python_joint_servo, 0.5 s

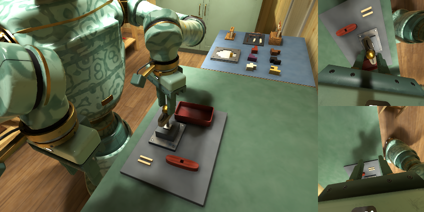R joints 102 55 -73 106 -135 136 78, 477 -283 1045, 0 0 -100, -97 -23 0, 44. L joints 91 6 -68 90 137 -144 -152, 470 -12 1001, 0 0 -100, -95 33 0, 34. Torso joints 273. Base. Camera 715 -331 1368, -48 56 -67, 79 60 -6
right.servo_j([1.772, 0.962, -1.273, 1.851, -2.360, 2.379, 1.353])
right.gripper.move(0.044)
left.servo_j([1.581, 0.112, -1.179, 1.578, 2.390, -2.519, -2.647])
left.gripper.move(0.034)
torso.move(0.273)
base.move(0.000, 0.000, 0.000)

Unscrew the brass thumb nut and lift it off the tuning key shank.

left.servo_j([1.604, 0.119, -1.208, 1.574, 2.375, -2.466, -2.539])
left.gripper.move(0.008)
